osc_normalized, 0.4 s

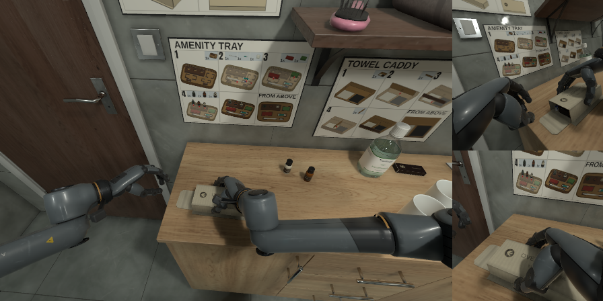R 463 71 835, 1 53 -85, 100 -1 1, 70, tips 17 7 123, 28 94 125, 6 94 124, -17 94 121. L 455 244 881, 23 -56 -80, -86 26 -43, 15, tips 17 -39 123, 26 -76 124, 6 -63 125, -15 -77 121. Base. Camera 131 8 1387, 70 7 -71, 10 -100 0

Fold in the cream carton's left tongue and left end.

[0.000, 0.002, -0.002, 0.000, 0.000, 0.000, -0.15, 0.005, 0.007, -0.006, -0.004, -0.024, 0.000, 0.000, -0.023, -0.001, 0.000, 0.000, 0.000, -0.073, -0.016, -0.010, -0.006, -0.085, -0.042, 0.70, 0.000, 0.000, 0.000, 0.000, 0.000, 0.000, 0.000, 0.000, 0.000, 0.000, 0.000, 0.000, 0.000, 0.000, 0.000]
